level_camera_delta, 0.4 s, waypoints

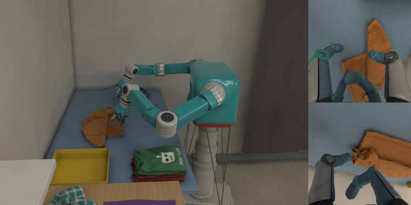R -223 682 1714, -44 88 -17, -20 -29 -94, 48, tips 0 -30 123, -17 0 79, 0 32 123, -98 0 106. L -173 678 1310, -35 94 4, -64 -20 -74, 48, tips 0 31 123, 48 0 123, 0 -30 123, 17 0 79. Base. Camera 786, 2 38 92, 100 -4 0

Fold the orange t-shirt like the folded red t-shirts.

R512498485518479496501i500500501m500500500r500500500 L512500544511449487500t500500500i500500500m500500500r500500501 B500500500
